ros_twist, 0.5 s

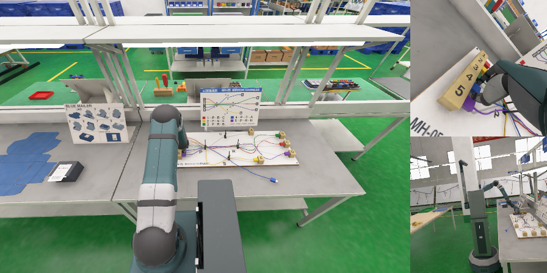R 62 -597 868, -3 -1 -100, 2 -100 1, 9, tips 10 34 123, 14 70 125, 7 45 62. Base. Head -92 46. Camera -62 92 1709, -2 -70 -72, -100 3 0

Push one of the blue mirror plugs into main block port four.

twist: {linear: {x: -0.011, y: 0.013, z: 0.087}, angular: {x: 0.01, y: -0.04, z: -0.08}}
gripper: {position: 0.009}
thumb: {thumb_x: 0.002, thumb_y: -0.005, thumb_z: 0.000}
index: {index_x: 0.000, index_y: -0.006, index_z: 0.000}
middle: {middle_x: 0.000, middle_y: -0.001, middle_z: 0.005}
cmd_vel: {linear: {x: -0.001, y: 0.000}, angular: {z: -0.004}}
head: {pan: 0.00, tilt: 0.00}
